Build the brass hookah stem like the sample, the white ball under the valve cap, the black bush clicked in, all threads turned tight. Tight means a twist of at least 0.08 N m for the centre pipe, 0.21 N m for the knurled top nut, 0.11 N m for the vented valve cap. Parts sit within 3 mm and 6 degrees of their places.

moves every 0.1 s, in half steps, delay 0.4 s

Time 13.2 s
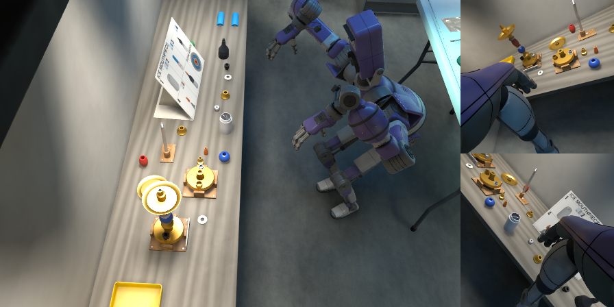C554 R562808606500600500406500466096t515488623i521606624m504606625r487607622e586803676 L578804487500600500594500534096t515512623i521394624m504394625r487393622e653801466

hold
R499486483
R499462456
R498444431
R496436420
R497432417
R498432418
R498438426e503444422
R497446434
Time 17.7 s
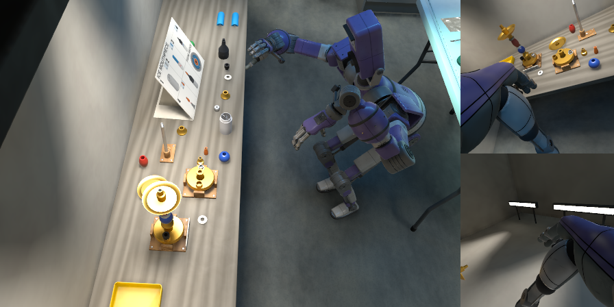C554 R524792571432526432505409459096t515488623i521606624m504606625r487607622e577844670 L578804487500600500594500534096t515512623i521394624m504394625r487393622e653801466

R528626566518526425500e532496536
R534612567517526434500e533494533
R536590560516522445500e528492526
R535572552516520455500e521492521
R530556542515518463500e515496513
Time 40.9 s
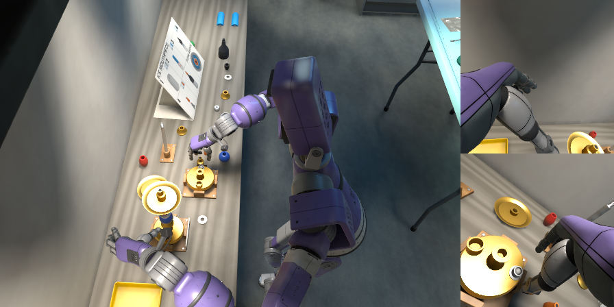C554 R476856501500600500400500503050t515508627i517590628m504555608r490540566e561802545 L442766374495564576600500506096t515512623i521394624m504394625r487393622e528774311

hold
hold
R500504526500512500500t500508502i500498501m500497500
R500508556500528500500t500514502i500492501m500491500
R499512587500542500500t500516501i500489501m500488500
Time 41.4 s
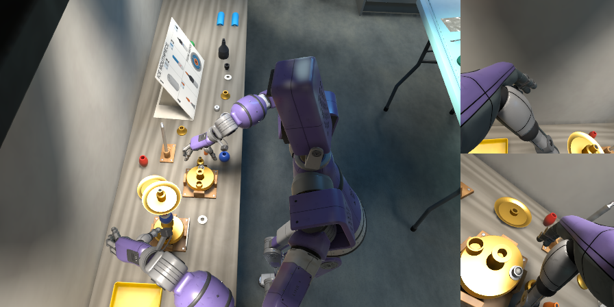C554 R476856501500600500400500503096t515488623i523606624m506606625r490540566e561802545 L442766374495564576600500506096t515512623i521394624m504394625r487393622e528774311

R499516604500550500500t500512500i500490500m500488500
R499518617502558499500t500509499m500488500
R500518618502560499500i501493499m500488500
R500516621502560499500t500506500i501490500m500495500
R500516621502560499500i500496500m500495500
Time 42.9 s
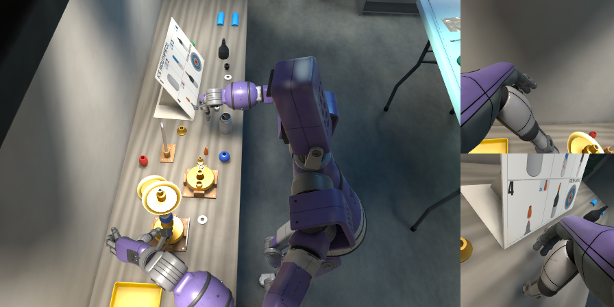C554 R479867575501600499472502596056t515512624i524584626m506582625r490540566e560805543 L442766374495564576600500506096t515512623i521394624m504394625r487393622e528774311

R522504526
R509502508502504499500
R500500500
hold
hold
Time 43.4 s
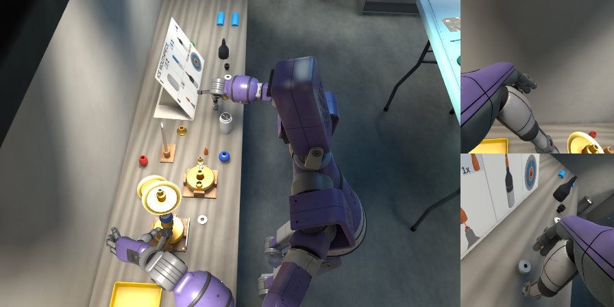C554 R490870594500600499503501600056t515511624i523583626m506582625r490540566e559805542 L442766374495564576600500506096t515512623i521394624m504394625r487393622e528774311

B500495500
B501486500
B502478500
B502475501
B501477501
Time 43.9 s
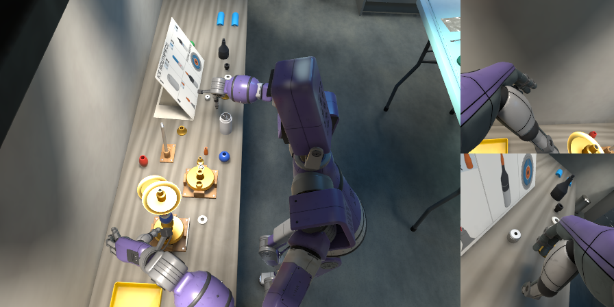C554 R490870594500600500504500600056t515511624i523583626m506582625r490540566e559805542 L442766374495564576600500506096t515512623i521394624m504394625r487393622e528774311

B501484500
hold
hold
hold
hold
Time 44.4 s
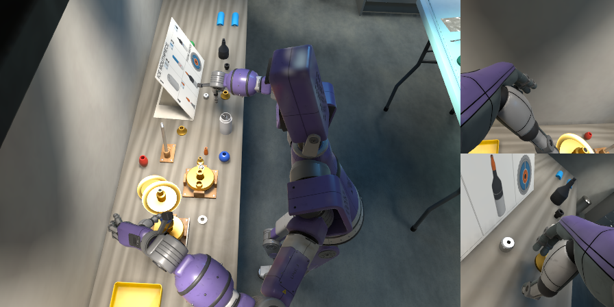C554 R489870605500600499503501600056t515511624i523583626m506582625r490540566e558805552 L442766385495565576600500506096t515512623i521394624m504394625r487393622e528774321

hold
hold
hold
hold
B500499500
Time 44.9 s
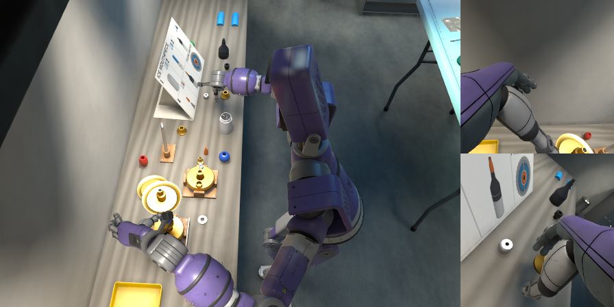C554 R490870605500600500503500600056t515511624i523583626m506582625r490540566e558805554 L442766385495564576600500506096t515512623i521394624m504394625r487393622e528774322

B501494498
B501485496
B502477494
B503473493
B503473493
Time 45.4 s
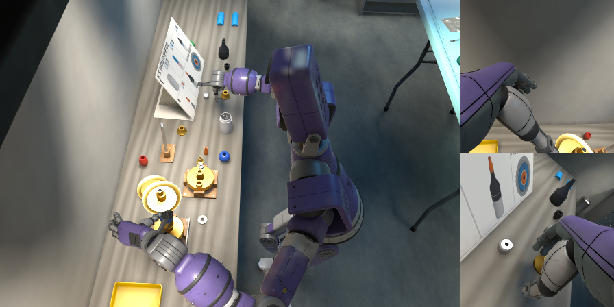C554 R490870606500600500503500600056t515511624i523583626m506582625r490540566e558805554 L442766385495564576600500506096t515512623i521394624m504394625r487393622e528774322

B502479495
B501487497
hold
hold
hold
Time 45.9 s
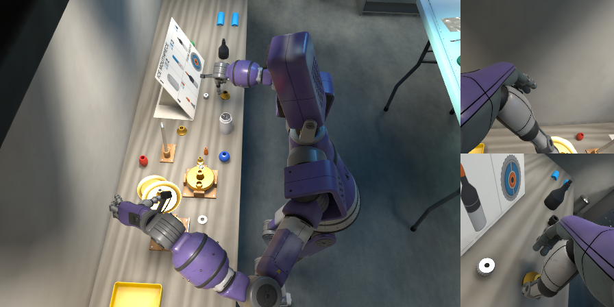C554 R492870620500600499506501600056t515511624i523583626m506582625r490540566e560805565 L440766400497564576600500504096t515512623i521394624m504394625r487393622e525774334

hold
hold
hold
hold
hold
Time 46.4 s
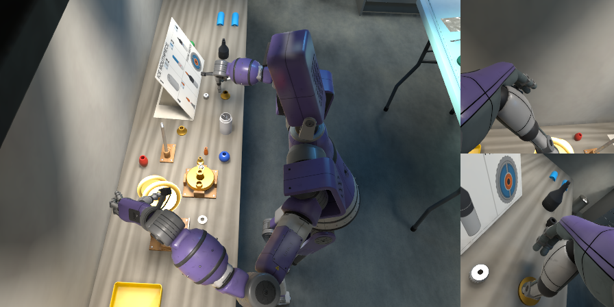C554 R493870621500600500506500600056t515511624i523583626m506582625r490540566e560805568 L439766402497564577600500504096t515512623i521394624m504394625r487393622e524774337

R478500491
R455500481500498500500
R437500470
R433498468500496500500
R440498471
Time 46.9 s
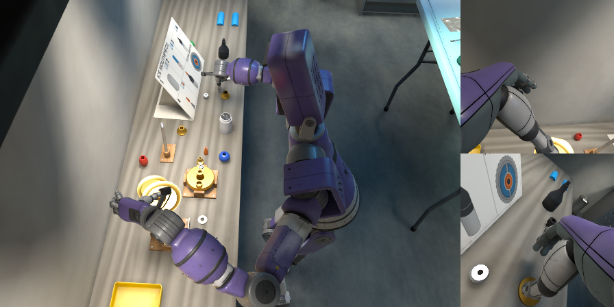C554 R493870621500600500506500600056t515511624i523583626m506582625r490540566e560805568 L439766402497564577600500504096t515512623i521394624m504394625r487393622e524774337

R454500480
R474500490
R492500496
hold
hold
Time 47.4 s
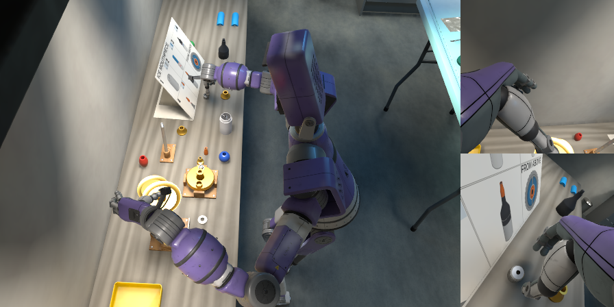C554 R478869614500600499504501600056t515511624i523583626m506582625r490540566e548809563 L439766402497564576600500504096t515512623i521394624m504394625r487393622e524774337

R501518502501498502500t500503500i500498500m500497500
R503536500t500505500i500495500m500495500
R503544498
R500536500t500505500i500495500m500495500
R500532500t500504500i500495500m500495500
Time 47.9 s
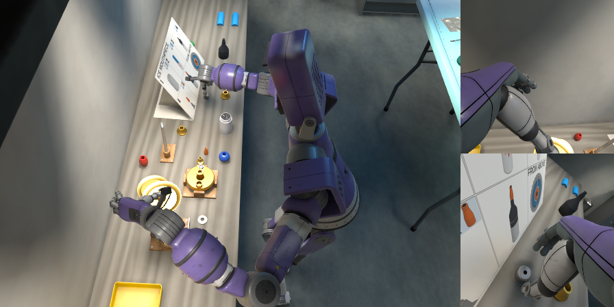C554 R476870614500600500504500600056t515511624i523583626m506582625r490540566e545809562 L440766402497564577600500504096t515512623i521394624m504394625r487393622e524774337

R500528500t500504500i500495500m500495500
R500520500t500504500i500494500m500495500
Rt500504500i500494500m500495500
Rt500504500i500494500m500495500
Rt500504500i500494500m500495500
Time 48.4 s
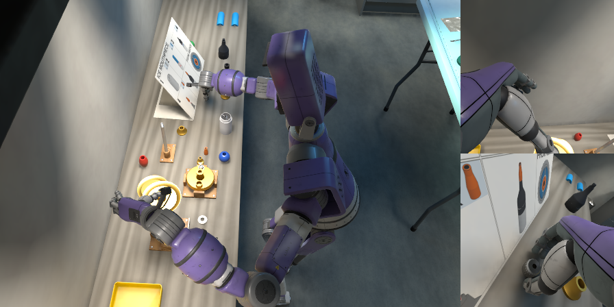C554 R476879613500600500503500600042t515518624i523575626m506574625r490540566e543812559 L439766402497564577600500504096t515512623i521394624m504394625r487393622e524774337

Rt500504500i500494500m500495500
Rt500504500i500494500m500495500
Rt500504500i500494500m500495500
Rt500505500i500494500m500495500
Rt500499500i500499499m500495500
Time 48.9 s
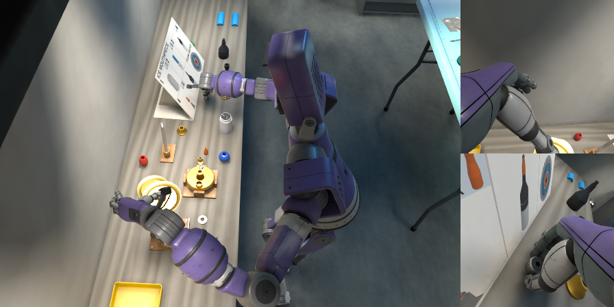C554 R476881613500600500503500600028t515524624i523566626m506567625r490540566e542813558 L439766402497564577600500504096t515512623i521394624m504394625r487393622e524774337

Rt500505499i500496499m500499499r500500499
Rt501511497i499495498m500497498r500500497
Rt501517496i499492498m500496497
R500496500m500494498r500500497
R499476496500498500500t501516496i499491497m500493497r500500497
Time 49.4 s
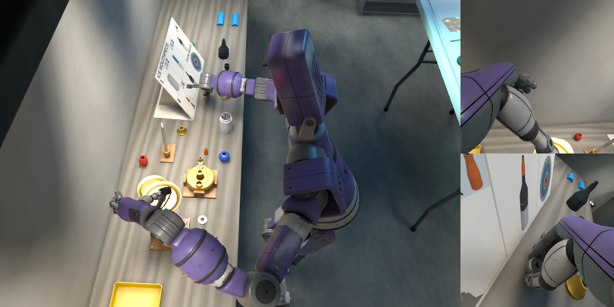C554 R476881614499600500503500600022t515524625i524562626m506561626r490540566e542813558 L439766402497564577600500504096t515512623i521394624m504394625r487393622e524774337

R500456487500492500500i498491497r500500497
R503454458502474499500r500500497
R504468426502454499500t502515496r500500497e576486533
R502476395499438498500
R501476373499426498500r500501497
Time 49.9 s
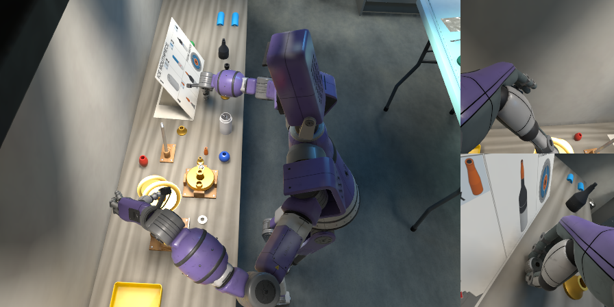C554 R476878613499600500502500600019t515527624i525561626m506561625r490540562e543812559 L439766402497564577600500504096t515512623i521394624m504394625r487393622e524774337

R499476364499422498500
R497476361499420498500
R495478362499420498500r500501499e528458524
R496478364497420500500
R499478367497420500500
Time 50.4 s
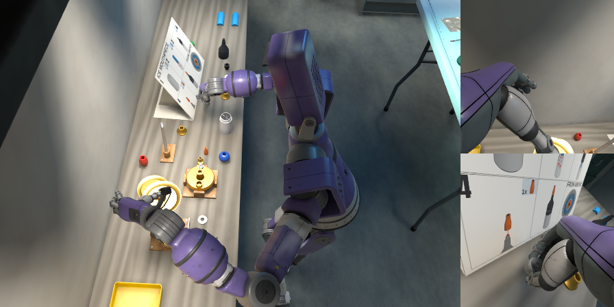C554 R477870590500600502455499590019t515527624i524561626m506561625r490541558e561808566 L439766402497564577600500504096t515512623i521394624m504394625r487393622e524774337

R500480366497420500500r500501499
R500480369497420500500
R501482370497422500500
R500484369497420500500
R500488372498422501500
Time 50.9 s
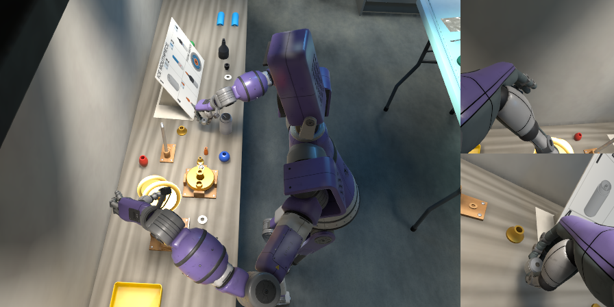C554 R476864555500600502408499539019t515527624i524561626m506561625r490542556e568799571 L439766402497564577600500504096t515512623i521394624m504394625r487393622e524774337

R498492373498424501500
R498498383497432500500
R495500405499444498500
R496502435500460500500
R496502465498480501500
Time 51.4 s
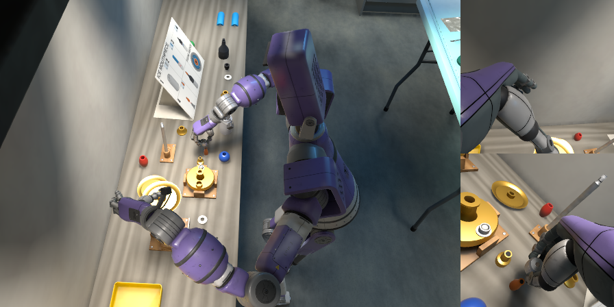C554 R477860522500600501404500472019t515527624i524561626m506561625r490543556e562799572 L439766402497564576600500504096t515512623i521394624m504394625r487393622e524774337

hold
hold
R500500500
R500502497
R498508484499500498500
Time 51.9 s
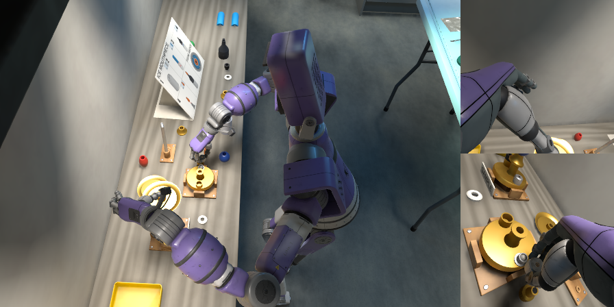C554 R477861504500600501420500439019t515527624i524561626m506561625r490543556e553805566 L439766402497564576600500504096t515512623i521394624m504394625r487393622e524774337

R495514471
R494516469
R496516478
R497516490
R499514496
R500508500
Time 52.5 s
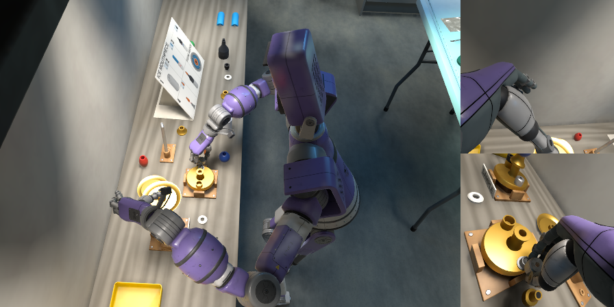C554 R477862501500600500420500440019t515527624i524561626m506561625r490543556e551808564 L440766402497564576600500504096t515512623i521394624m504394625r487393622e524774337

hold
hold
hold
R500502500
R500506500500506500500
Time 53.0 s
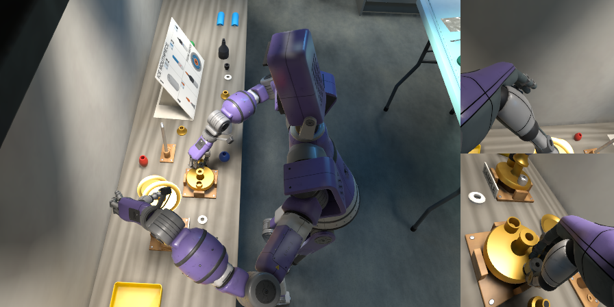C554 R476865498500600500420500440019t515527624i524561626m506561625r490543556e551811562 L439766402497564576600500504096t515512623i521394624m504394625r487393622e524774337

R502506499502538499500
R501502502502574499500
R501502502500604500500
R501502502500618500500
R503502500500626500500
R503502500502626499500e486578367
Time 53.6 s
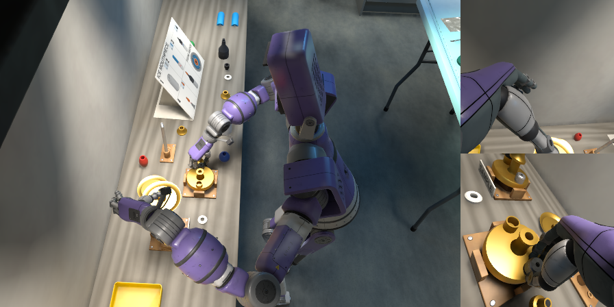C554 R476866498501600500415500447019t515527624i524561626m506561625r490543556e552813560 L439766402497564577600500504096t515512623i521394624m504394625r487393622e524773337

R503502500503616500500
R503502498503598500500
R503502498502560499500
R503502498502526499500
R502502499
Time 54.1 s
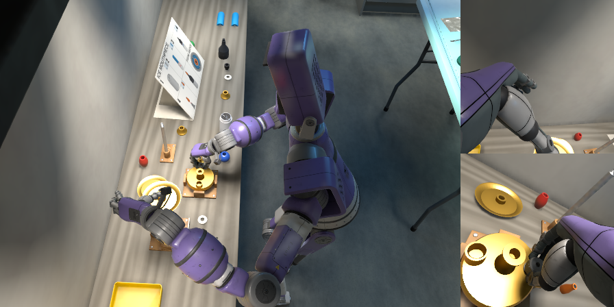C554 R476866498501600499410501544019t515527624i524561626m507561625r490543556e555834535 L440766402497564576600500504096t515512623i521394624m504394625r487393622e524774337

hold
Rt502512497i499493498m499495498
Rt501504499i500498499m500498499
R502502499500492500500t500499500i500501500m500501500
R500502500500460500500t500499500i500501500e513490546
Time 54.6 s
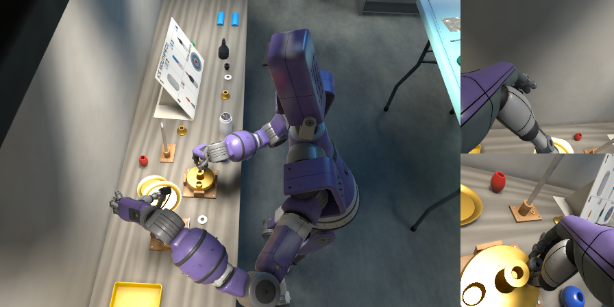C554 R476866498500600500440500580019t515527624i524561626m507561625r490543556e551839520 L439766402497564576600500504096t515512623i521394624m504394625r487393622e524774337

R500500500499424498500t500498500i499502500m500502500
R500500500499398498500t500497500i500502500m500502500e528456618
R497498500498382501500t500495500i499506500m500506500r500499502
R499498498498378501500t500496500i500507499m500506500r500499505
R499498498497378500500t500499500i500505499m500504500r500499505
R499496498497386500500t500502500i500502500r500499505
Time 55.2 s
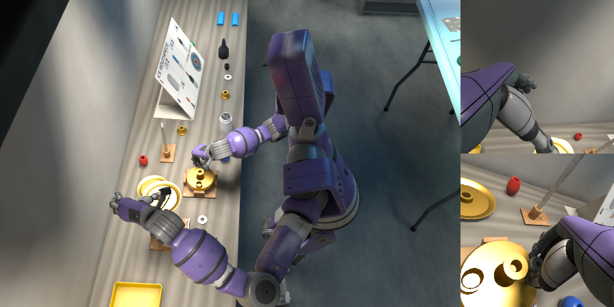C554 R476867498501600500421500561023t515526624i524563626m506563625r490543556e554837528 L439766402497564577600500504096t515512623i521394624m504394625r487393622e524774337

R497496502497400500500r500499505
R497496502496440501500r500499505
hold
hold
R498500501500500500500
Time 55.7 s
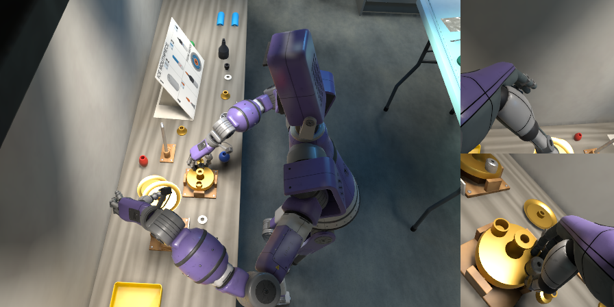C554 R476866498501600501407501462033t515522624i524570625m506570625r490541561e554817557 L440766402497564577600500504096t515512623i521394624m504394625r487393622e524774337

hold
Rt500503500i500496500m500497500
Rt500505500i500494500m500495500
Ri500494500
Rt500499500i500494500m500495500
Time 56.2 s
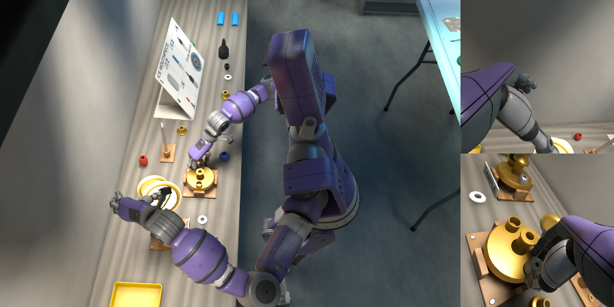C554 R476866498501600500420500439031t515524624i524570626m506570625r490540566e551811562 L440766402497564577600500504096t515512623i521394624m504394625r487393622e524774337

Rt500499500i500494500m500495500
Ri500498500m500495500
R500500500500506500500m500495500
R503502500502538499500t500502500i500496499m500499500
R503502500502574499500t501508498i499493498m500498498
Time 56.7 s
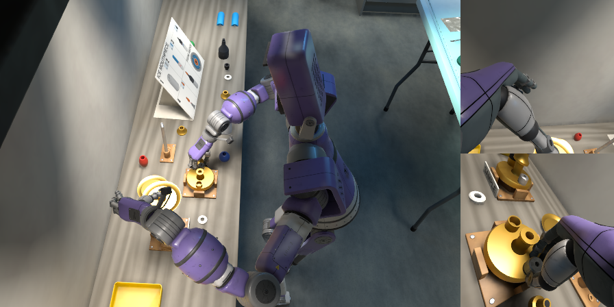C554 R476866498501600500420500439024t515525625i524564626m506564625r490540566e550811562 L440766402497564577600500504096t515512623i521394624m504394625r487393622e524774337

R502502499500604500500t501513497i499491497m500495497r500500497
R501500502501620502500t502516496i498491497m499492496
R501500502501626502500t503515496r500500497
R501500502503626500500r500500497e486578367
R502500499503618500500m500494498
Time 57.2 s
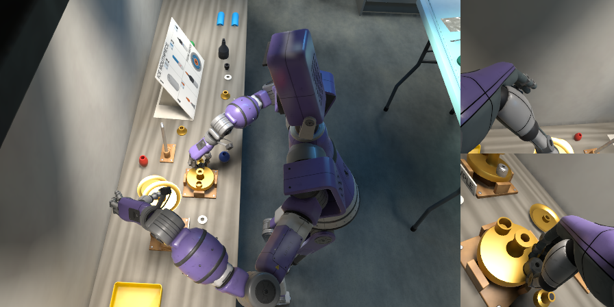C554 R476866498501600500405501469021t514526624i524561626m506562625r490540566e553816558 L439766402497564577600500504096t515512623i521394624m504394625r487393622e524774337

R502500499503600500500r500500497
R503498498502562499500
Rr500501497
hold
R500500497500500500500
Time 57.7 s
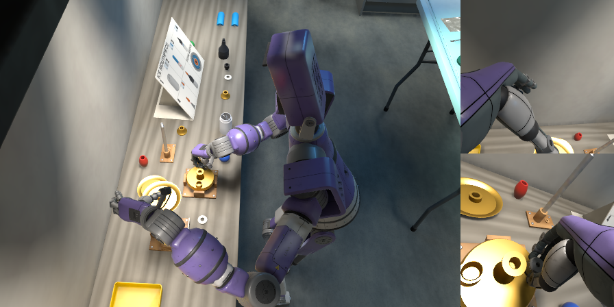C554 R476866498500600499426501567019t514527624i524561625m506561625r490541561e554836529 L439766402497564576600500504096t515512623i521394624m504394625r487393622e524774337

Rt503510498i499493498m500495498r500500499
Rt501504499i499498499m500498499r500500501
R500500497500492500500t500499500i500501500m500501500e500496513
R499500498500460500500t500499500i500501500m500501500e511488547
R498500501500424500500t500498500i500501500m500501500
R500500500500398500500t500497500i500502500m500502500
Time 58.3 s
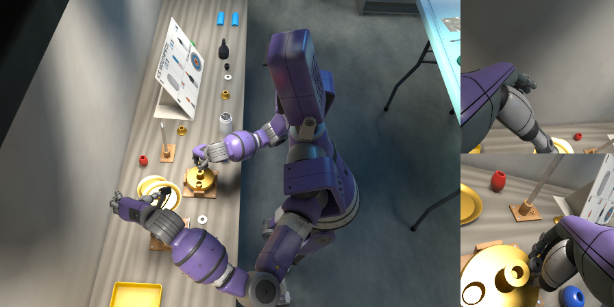C554 R476866498500600500440500580020t514527624i525561626m506561625r490541557e551838520 L439766402497564576600500504096t515512623i521394624m504394625r487393622e524774337

R500500500497384500500t500495500i500506500m500506500r500499501e520436631
R499498498497376500500t501497500i499507499r500499504
R500498500497378500500t501500500r500499505
R498498501497386500500i499502500m500502500r500500505
R498498501497402500500t501502500r500500504
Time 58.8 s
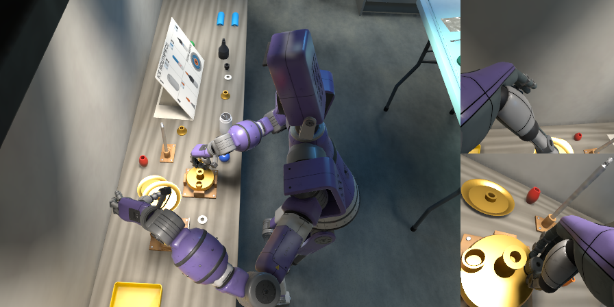C554 R476866498500600501406500535026t514524624i524564626m506564626r490541559e555834534 L440766402497564577600500504096t515512623i521394624m504394625r487393622e524774337

R497496502497440502500
hold
hold
hold
Rt500504501i500494500m500494500
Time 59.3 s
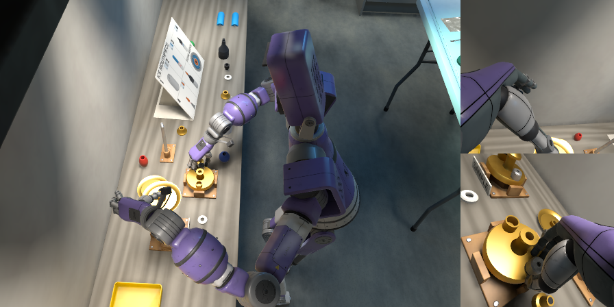C554 R476866498501600501418501443032t515523624i523570626m506570626r490540565e551813561 L439766402497564576600500504096t515512623i521394624m504394625r487393622e524774337

hold
Rt500504500i500494499m500494499
Rt500501500i500494500m500494500
Ri500494500m500494500
R500500500500506500500i500501500
R500502500502536499500t500507499i500498499m500499499
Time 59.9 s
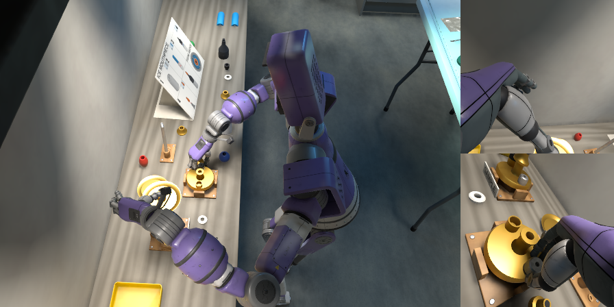C554 R476866498500600500420500440025t515526625i523566626m506566626r490540566e550811562 L439766402497564577600500504096t515512623i521394624m504394625r487393622e524774337

R503502500502574499500t501514496i499496498m500498497r500500497
R502502499500604500500t502517495i499492497m500495496
R500500500500622500500m500493497r500500497
R498500501500626500500i499492497m500492497r500500497
R500500500501626502500i498492498e484576368
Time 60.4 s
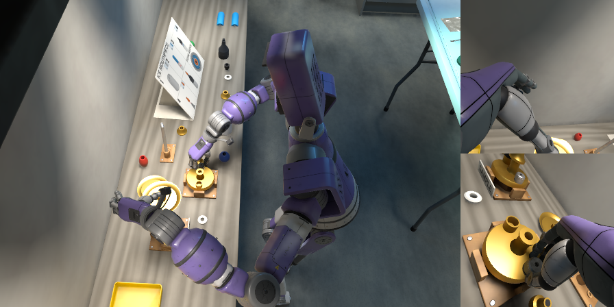C554 R476866498501600500415500447022t515526625i524563626m506561626r490540566e551813561 L439766402497564577600500504096t515512623i521394624m504394625r487393622e524774337

R502500499503618500500t503515496r500500497
R500498497503600500500
R500498497503560500500i499492498r500501497
hold
R499500498500506500500
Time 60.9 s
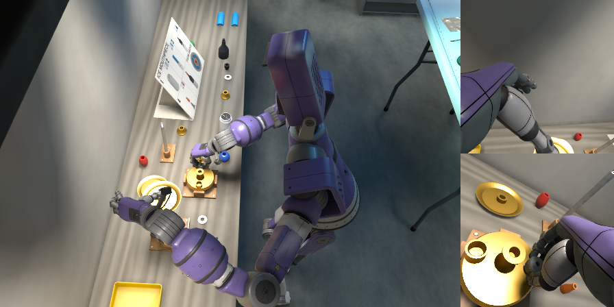C554 R476866498501600499410501543019t514528624i524562625m506561625r490540561e555833537 L440766402497564576600500504096t515512623i521394624m504394625r487393622e524774337

R499500498t503515496r500501498
hold
Rt503512497i499494498m500495498
R499500498500498500500t501504499i500498499m500498499r500500501
R499500498500492500500t500499500i500501500m500501500r500499501
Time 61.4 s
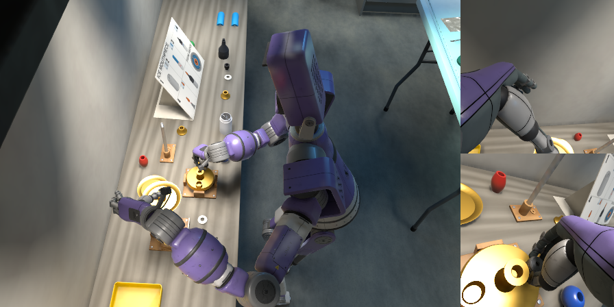C554 R476866498500600500440500580019t514528624i524562625m506562625r490541558e551838521 L439766402497564576600500504096t515512623i521394624m504394625r487393622e524774337

R499500498500460500500t500499500i500501500m500501500
R500500500500426500500t500498500i500502500m500502500e522474587
R498500501500396500500t500498500i500503500m500502500
R498500501500384500500t500495500i500506500m500506500r500500502
R499498498499376498500t500496500r500499505
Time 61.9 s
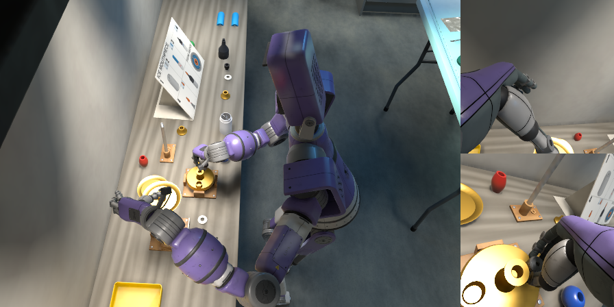C554 R476866498500600499438500579021t514527624i525563625m506563625r490542557e551838521 L440766402497564577600500504096t515512623i521394624m504394625r487393622e524774337

R500498497497376500500t501498500i499503500r500499506e489404617
R500498500497384500500t501501500r500499506
R500498503497404500500r500500504
R497498502496440501500
hold
